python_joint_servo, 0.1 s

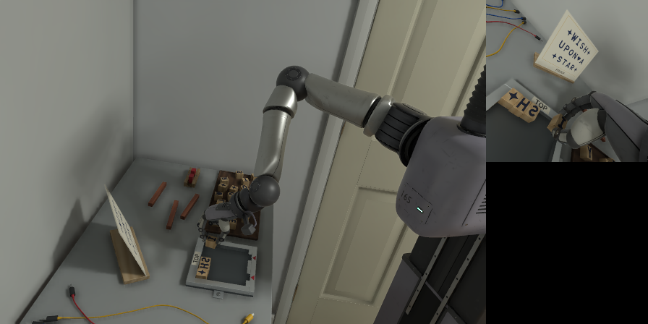R joints 104 50 39 118 35 67 -56, 469 -217 860, 4 -3 -100, 83 -55 5, 20, tips 13 22 104, 20 55 106, 6 55 106, -8 36 47. Torso joints 822. Base. Camera 681 500 1495, -30 -82 -48, -95 27 14
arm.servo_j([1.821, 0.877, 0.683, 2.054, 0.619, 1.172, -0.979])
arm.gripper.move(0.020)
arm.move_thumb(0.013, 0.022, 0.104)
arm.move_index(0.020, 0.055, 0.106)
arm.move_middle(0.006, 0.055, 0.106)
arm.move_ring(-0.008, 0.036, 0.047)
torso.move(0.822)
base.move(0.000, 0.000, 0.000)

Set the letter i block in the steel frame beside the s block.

arm.servo_j([1.829, 0.871, 0.661, 2.041, 0.543, 1.057, -1.065])
arm.gripper.move(0.006)
arm.move_thumb(0.014, 0.032, 0.102)
arm.move_index(0.019, 0.050, 0.104)
arm.move_middle(0.006, 0.051, 0.104)
arm.move_ring(-0.009, 0.036, 0.047)
